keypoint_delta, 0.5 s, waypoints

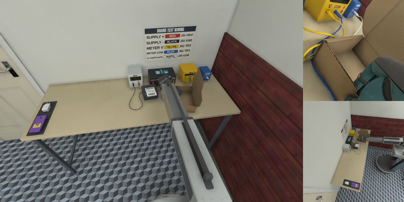R 192 802 821, 0 100 -1, 95 0 31, 0, tips 16 41 122, 20 56 121, 5 50 123, -12 45 118, -28 50 106. Base. Head 0 46. Camera 849, 0 72 69, 100 0 0

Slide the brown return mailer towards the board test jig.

R498500507496500494502500504t498515493i500490496m500494497r500499500l500501501 E499500
